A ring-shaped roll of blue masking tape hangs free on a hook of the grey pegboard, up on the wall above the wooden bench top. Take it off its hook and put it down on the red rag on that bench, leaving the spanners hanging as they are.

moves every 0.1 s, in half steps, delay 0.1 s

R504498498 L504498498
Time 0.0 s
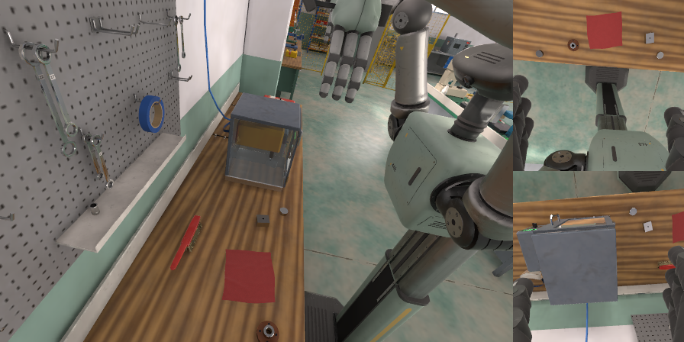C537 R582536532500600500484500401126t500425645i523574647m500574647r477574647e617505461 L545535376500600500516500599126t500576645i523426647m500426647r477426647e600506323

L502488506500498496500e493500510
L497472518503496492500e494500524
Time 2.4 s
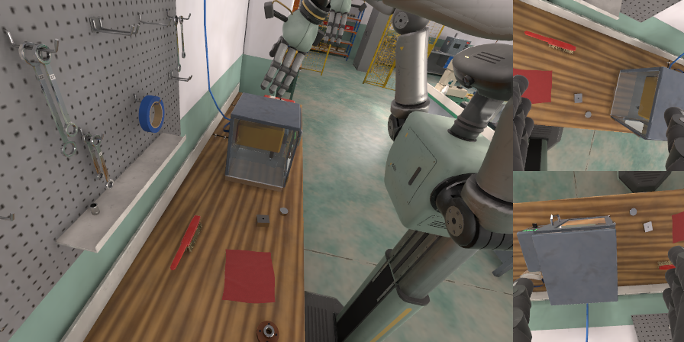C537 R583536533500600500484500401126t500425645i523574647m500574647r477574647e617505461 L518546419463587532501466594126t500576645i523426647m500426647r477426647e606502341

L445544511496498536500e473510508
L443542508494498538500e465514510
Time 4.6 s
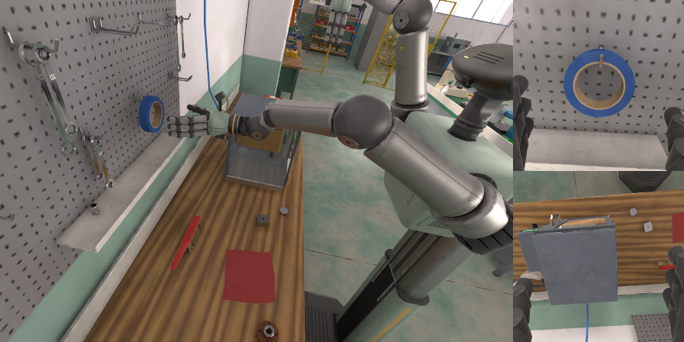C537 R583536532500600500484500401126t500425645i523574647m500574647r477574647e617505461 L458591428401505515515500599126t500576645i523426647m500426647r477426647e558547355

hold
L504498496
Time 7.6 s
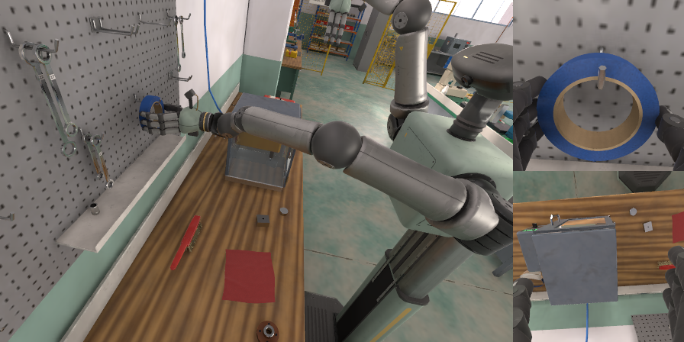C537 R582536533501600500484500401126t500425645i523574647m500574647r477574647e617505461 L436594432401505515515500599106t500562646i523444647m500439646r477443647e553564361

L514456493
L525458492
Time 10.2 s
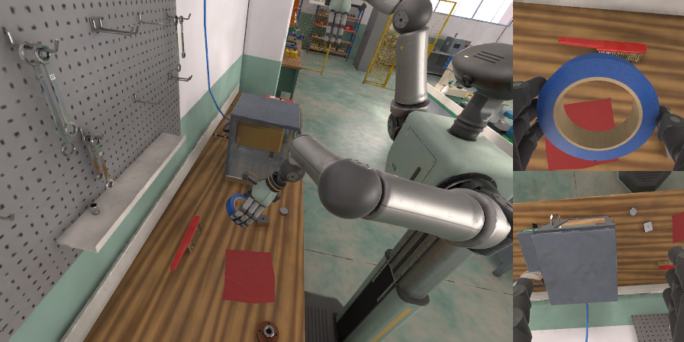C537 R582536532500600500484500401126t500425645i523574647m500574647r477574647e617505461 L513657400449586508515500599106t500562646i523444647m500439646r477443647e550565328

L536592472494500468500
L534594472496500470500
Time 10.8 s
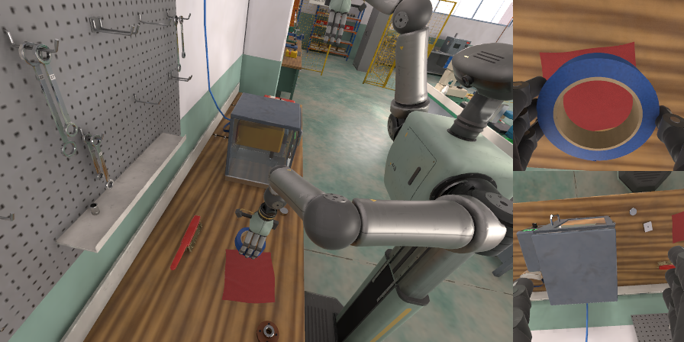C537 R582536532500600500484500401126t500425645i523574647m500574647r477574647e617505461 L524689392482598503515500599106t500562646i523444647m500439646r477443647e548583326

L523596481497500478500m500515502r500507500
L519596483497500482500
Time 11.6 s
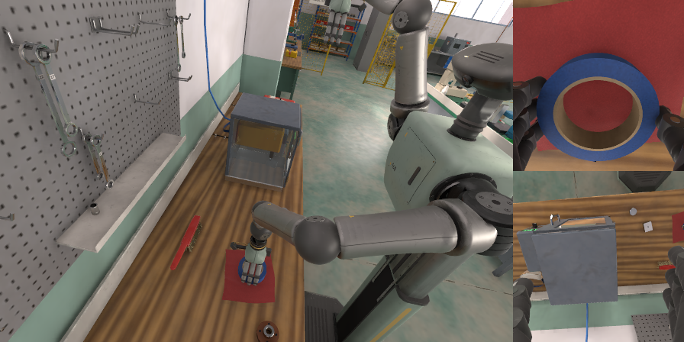C537 R582536532501600500484500401126t500425645i523574647m500574647r477574647e617505461 L529724388500600500516500599106t500562646i523444647m500439646r477443647e550606333

L502498498
hold
hold
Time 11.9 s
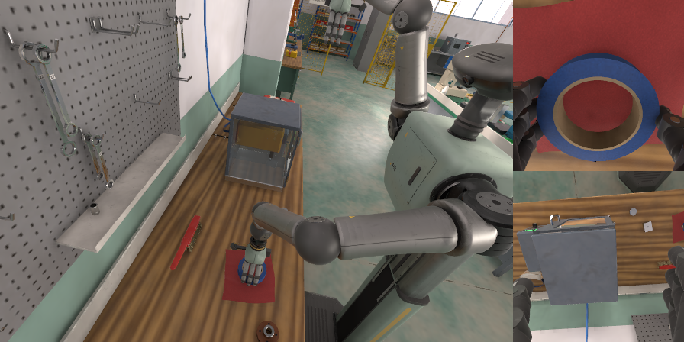C537 R582536532500600500484500401126t500425645i523574647m500574647r477574647e617505461 L529724388500600500516500599106t500562646i523444647m500439646r477443647e550606333

hold
L502496500
hold
L502496500
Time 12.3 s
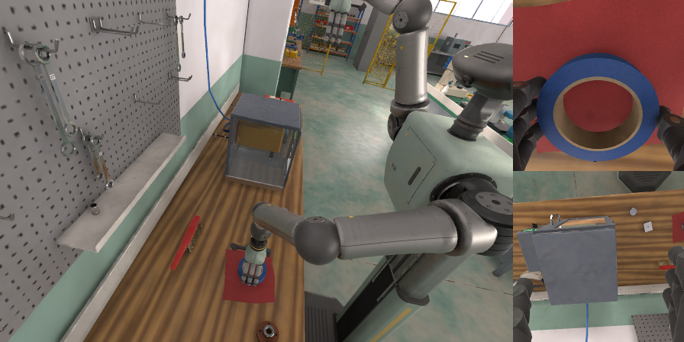C537 R582536532501600500484500401126t500425645i523574647m500574647r477574647e617505461 L529724388500600500516500599106t500562646i523444647m500439646r477443647e550606333

hold
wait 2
L500500498
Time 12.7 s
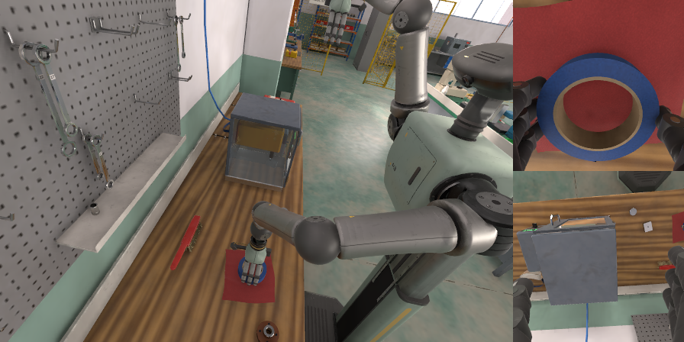C537 R582536532501600500484500401126t500425645i523574647m500574647r477574647e617505461 L529723388500600500516500599106t500562646i523444647m500439646r477443647e550606333

L502506498
L502508498
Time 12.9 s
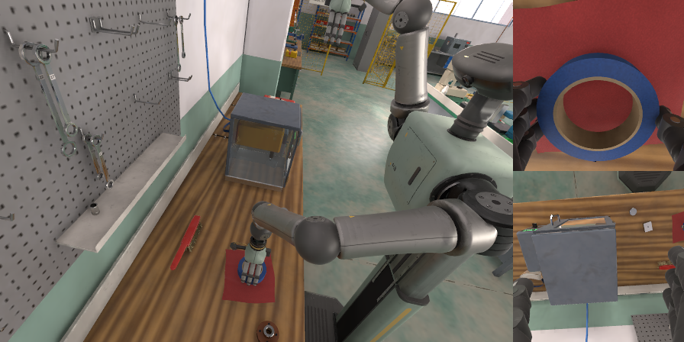C537 R582536532501600500484500401126t500425645i523574647m500574647r477574647e617505461 L529724388500600500516500599106t500562646i523444647m500439646r477443647e550606333

L502508498500498500500
L502508500
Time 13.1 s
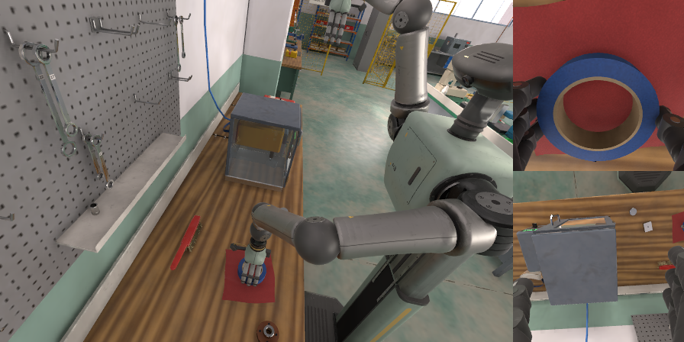C537 R582536532501600500484500401126t500425645i523574647m500574647r477574647e617505461 L529725388500600500516500599106t500562646i523444647m500439646r477443647e550607333

L502510500
L502508498
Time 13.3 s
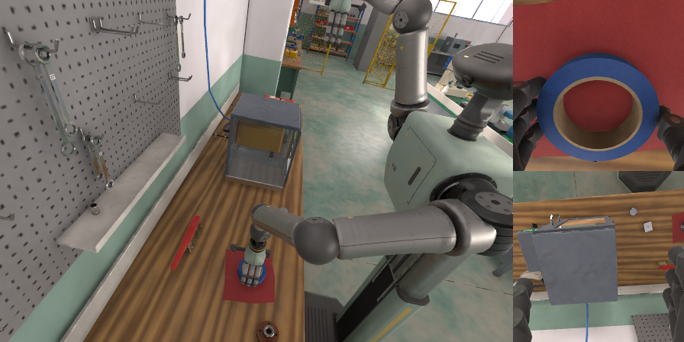C537 R582536532501600500484500401126t500425645i523574647m500574647r477574647e617505461 L529726388500600500515500599106t500562646i523444647m500439646r477443647e550608334

L502508498
L502508498
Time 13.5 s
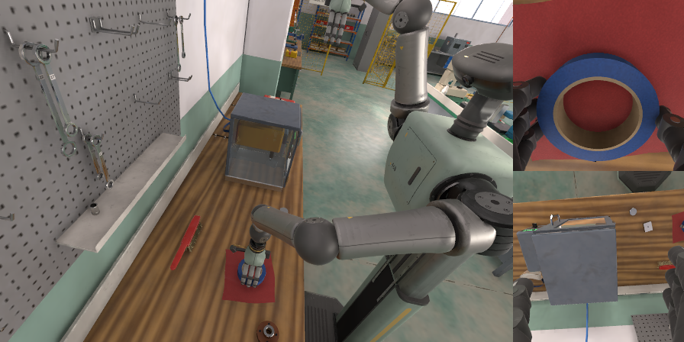C537 R582536532501600500484500401126t500425645i523574647m500574647r477574647e617505461 L529728388500600500515500599106t500562646i523444647m500439646r477443647e551609334

L502510498
L502510498
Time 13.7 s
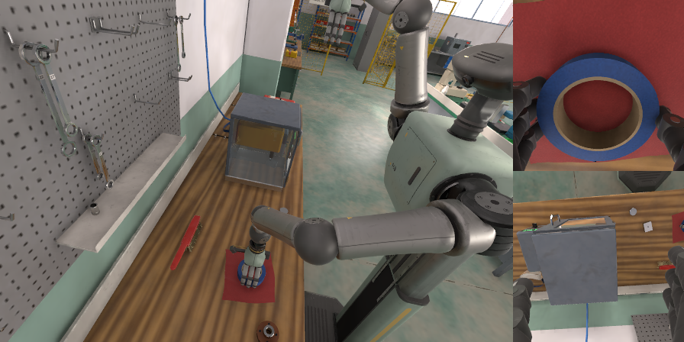C537 R582536532500600500484500401126t500425645i523574647m500574647r477574647e617505461 L529729388500600500515500599106t500562646i523444647m500439646r477443647e551609335

L502508498
L500508498t500484501m500516502
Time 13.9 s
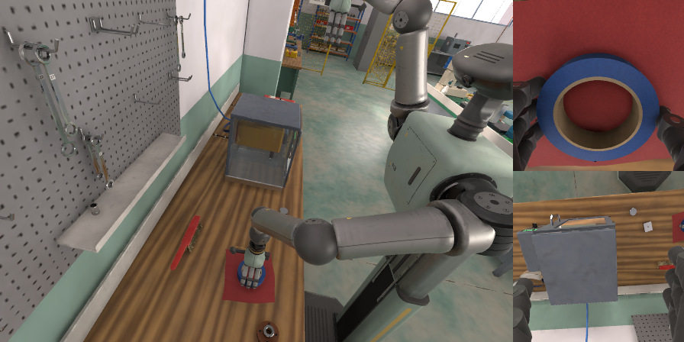C537 R582536532500600500484500401126t500425645i523574647m500574647r477574647e617505461 L529730388500600500515500599106t500562646i523444647m500439646r477443647e551610335

L502498498
L502494498
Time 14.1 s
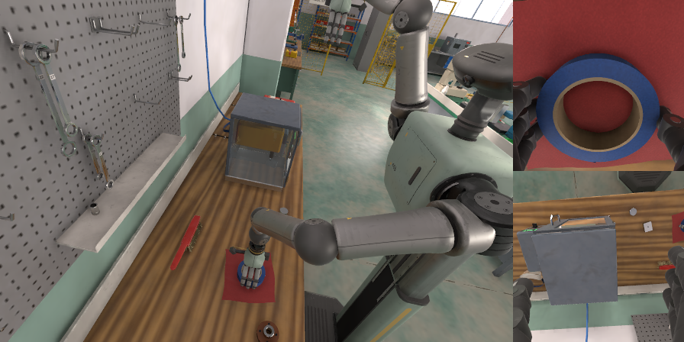C537 R583536532500600500484500401126t500425645i523574647m500574647r477574647e617505461 L529730389500600500515500599106t500562645i523444647m500439646r477443647e551611335

L500498498
hold
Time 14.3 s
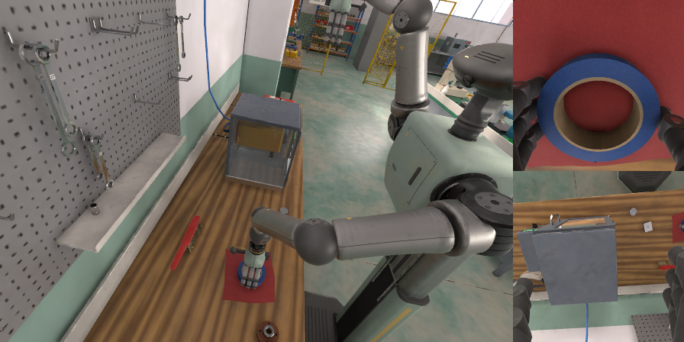C537 R582536532500600500484500401126t500425645i523574647m500574647r477574647e617505461 L529730388500600500515500599106t500563645i523444647m500439646r477443647e551611335

hold
hold
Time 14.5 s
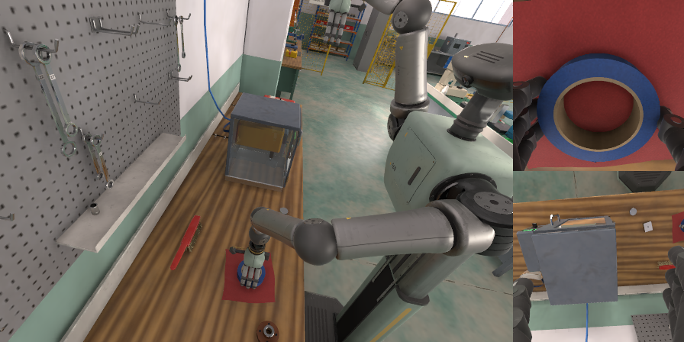C537 R582536532501600500484500401126t500425645i523574647m500574647r477574647e617505461 L529730389500600500515500599106t500563645i523444647m500439646r477443647e551611335

Lt500487502i500505501m500512502r500505501
Lt500495501i500502500m500504501r500502500
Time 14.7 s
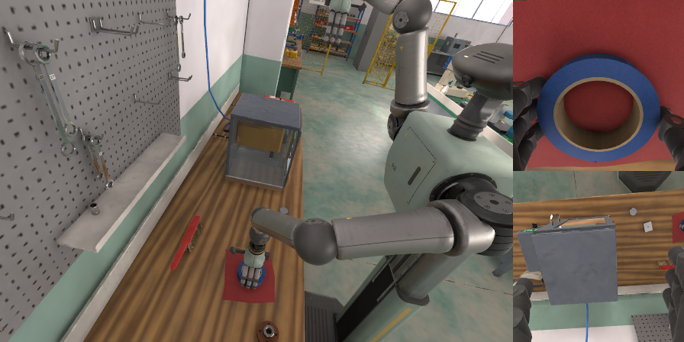C537 R582536532500600500484500401126t500425645i523574647m500574647r477574647e617505461 L529730389500600500515500599106t500563645i523444647m500439646r477443647e551611335

Lt500501500i500499500m500499500r500499500
hold
L502496498i500499500r500499500
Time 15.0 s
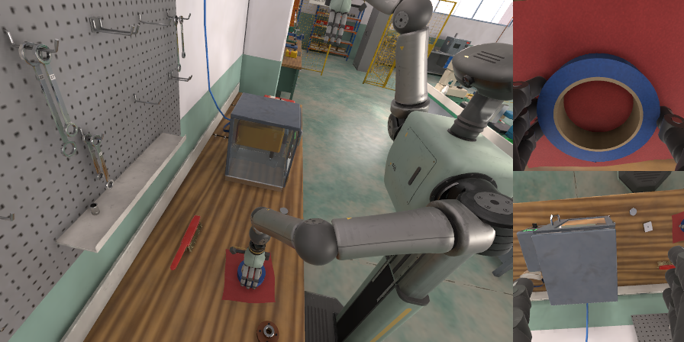C537 R582536532500600500484500401126t500425645i523574647m500574647r477574647e617505461 L529730388500600500515500599108t500564645i523443647m500438646r477443647e551611335

Lt500501500i500499500m500499500r500499500
Lt500502500i500497500m500497500r500497500
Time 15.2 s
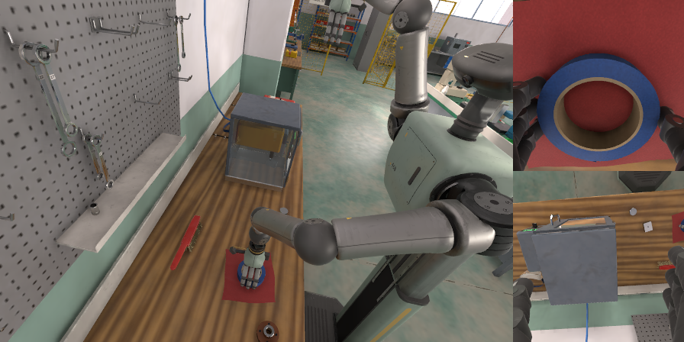C537 R582536532501600500484500401126t500425645i523574647m500574647r477574647e617505461 L529730388500600500515500599110t500565645i523443647m500438646r477442647e551610335

L502498498t500506500i500492500m500494500r500493500
Lt500504500i500492500r500493500
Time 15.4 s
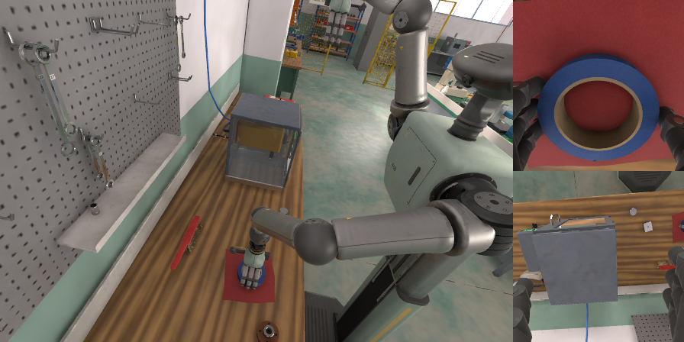C537 R582536532501600500484500401126t500425645i523574647m500574647r477574647e617505461 L529730388500600500515500599112t500566645i523442647m500436646r477441647e551610335

Lt500501500m500499500
hold
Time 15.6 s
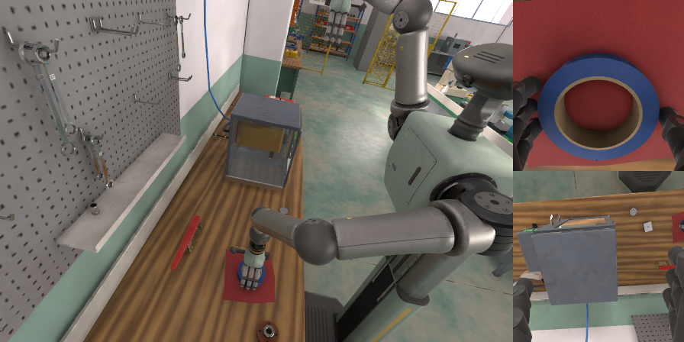C537 R582536532500600500484500401126t500425645i523574647m500574647r477574647e617505461 L529730388500600500515500599120t500569645i523436647m500432646r477436647e551610335

Lr500499500
L502496498
L502484498t500504500i500496500m500497500r500496500
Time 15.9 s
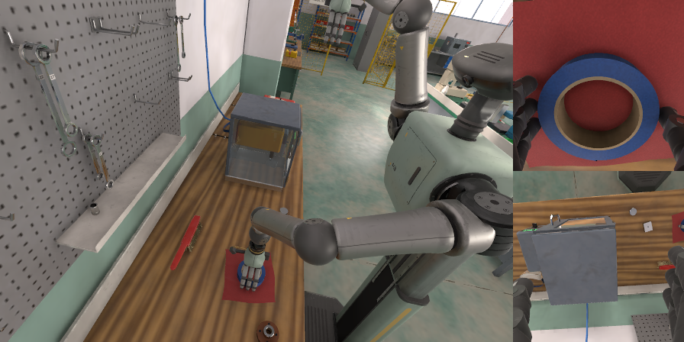C537 R582536532500600500484500401126t500425645i523574647m500574647r477574647e617505461 L529730388500600500515500599117t500568645i523434647m500433646r477434647e551610335

L502464498t500507500i500492500m500493500r500493500
L502442498t500507500
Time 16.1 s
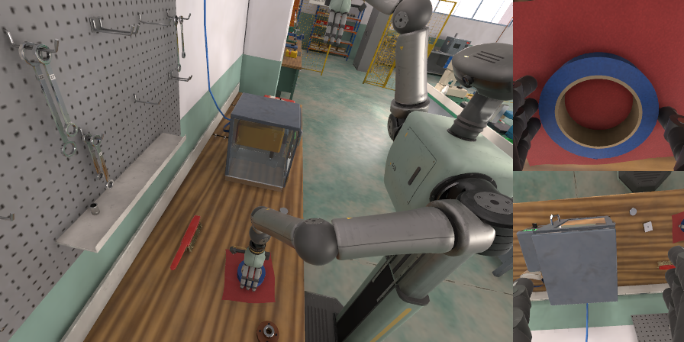C537 R582536532501600500484500401126t500425645i523574647m500574647r477574647e617505461 L529729388500600500515500599119t500569645i523433647m500432646r477433647e551610335

L502424498r500496500
L502412498r500499500
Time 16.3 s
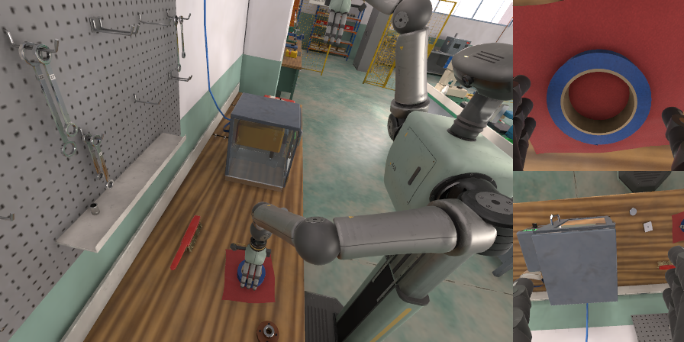C537 R582536532501600500484500401126t500425645i523574647m500574647r477574647e617505461 L529722388500600500515500599126t500574645i523427647m500427646r477427647e550606332

L502406500
L502418500
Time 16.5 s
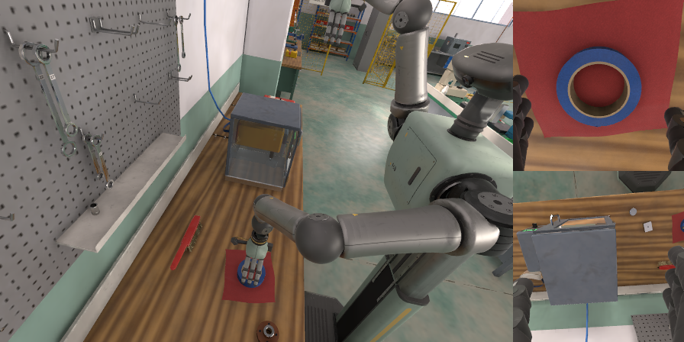C537 R582536532501600500484500401126t500425645i523574647m500574647r477574647e617505461 L529713388500600500515500599126t500576645i523426647m500426646r477426646e549600330

L502440498
L502466498
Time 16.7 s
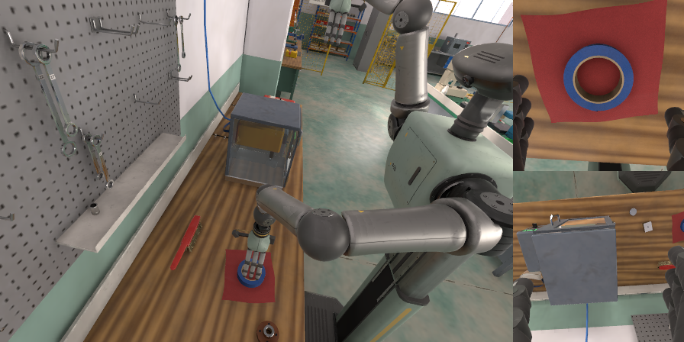C537 R582536532500600500484500401126t500425645i523574647m500574647r477574647e617505461 L529704388500600500515500599126t500576645i523426647m500426646r477426647e548594327

L502488498
hold
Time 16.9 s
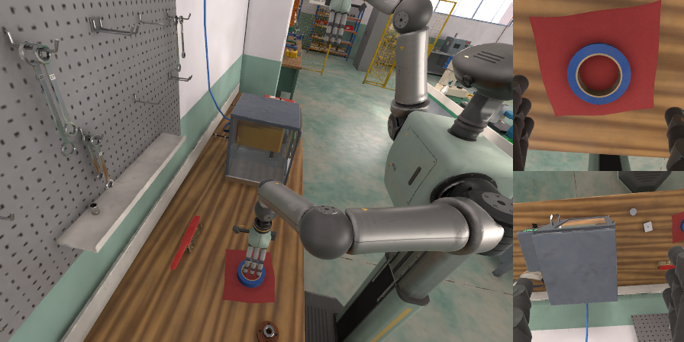C537 R583536532500600500484500401126t500425645i523574647m500574647r477574647e617505461 L529699388500600500515500599126t500576645i523426647m500426646r477426647e548592326

hold
hold
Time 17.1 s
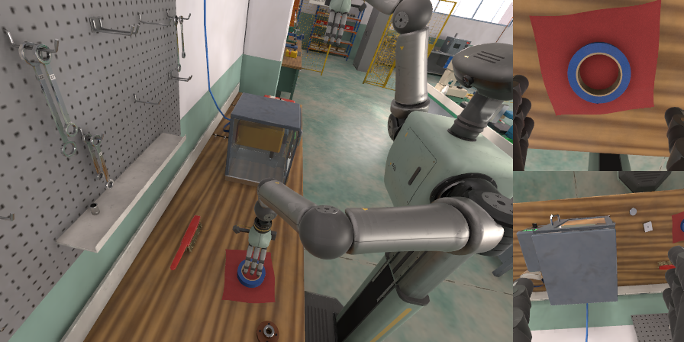C537 R582536532501600500484500401126t500425645i523574647m500574647r477574647e617505461 L529699388500600500515500599126t500576645i523426647m500426646r477426647e548592326

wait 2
L504502498
hold
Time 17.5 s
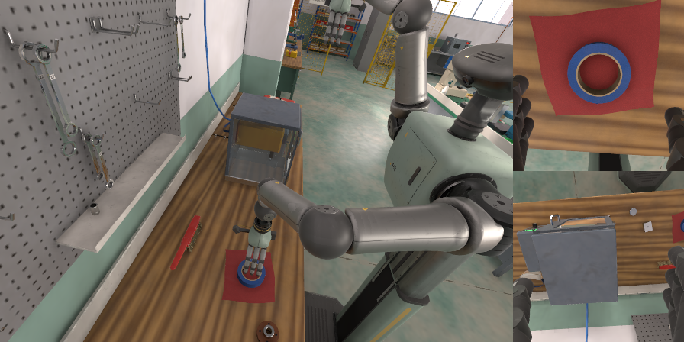C537 R582536532501600500484500401126t500425645i523574647m500574647r477574647e617505461 L529699388500600500515500599126t500576645i523426647m500426646r477426647e548592327

hold
hold
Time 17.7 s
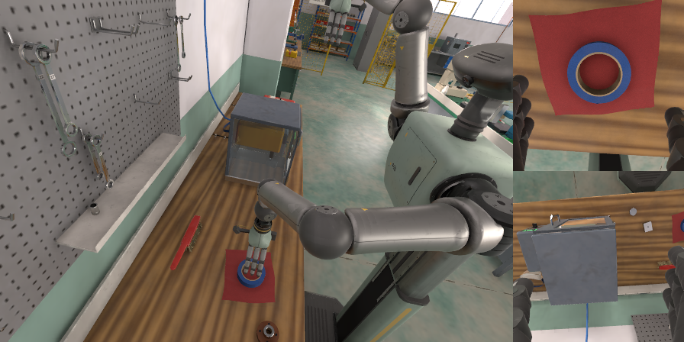C537 R582536532500600500484500401126t500425645i523574647m500574647r477574647e617505461 L529700388500600500515500599126t500576645i523426647m500426646r477426647e548592327

hold
hold
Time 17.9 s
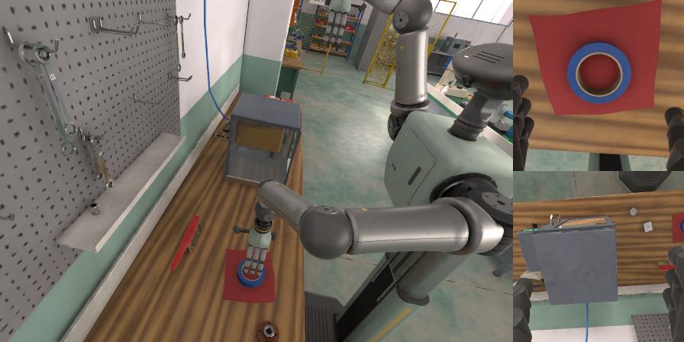C537 R582536532500600500484500401126t500425645i523574647m500574647r477574647e617505461 L529700388500600500515500599126t500576645i523426647m500426646r477426647e548592327

hold
hold
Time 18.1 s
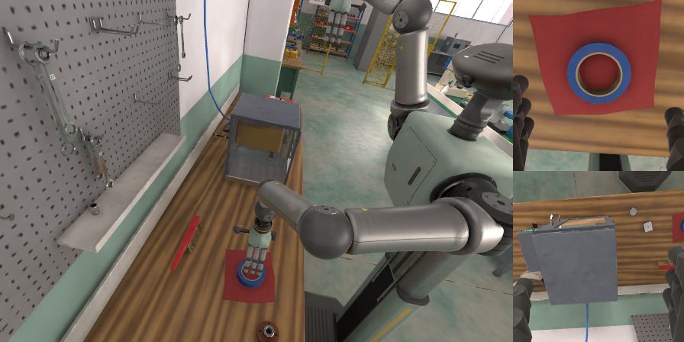C537 R582536532501600500484500401126t500425645i523574647m500574647r477574647e617505461 L529700388500600500515500599126t500576645i523426647m500426646r477426647e548592327

hold
hold
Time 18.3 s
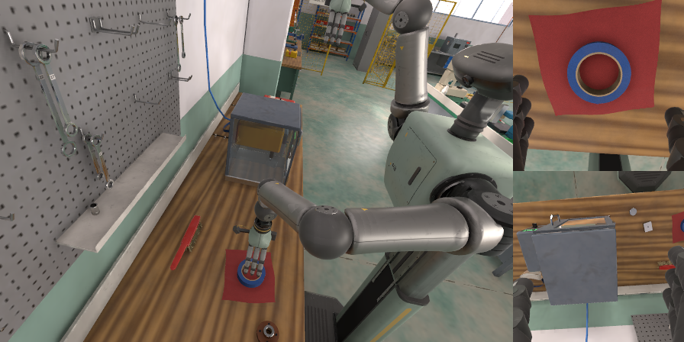C537 R582536532500600500484500401126t500425645i523574647m500574647r477574647e617505461 L529700388500600500515500599126t500576645i523426647m500426646r477426647e548592327

done
